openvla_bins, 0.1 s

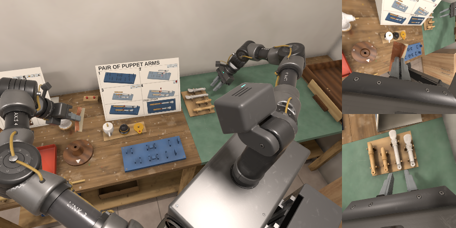R 248 -156 1336, -52 61 59, -26 -78 57, 30. L -361 16 888, 42 25 87, 91 -6 -42, 2. Base. Camera 1047, 5 -60 -80

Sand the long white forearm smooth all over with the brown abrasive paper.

128 128 128 128 128 128 69 128 127 128 128 128 127 12 128 128 128
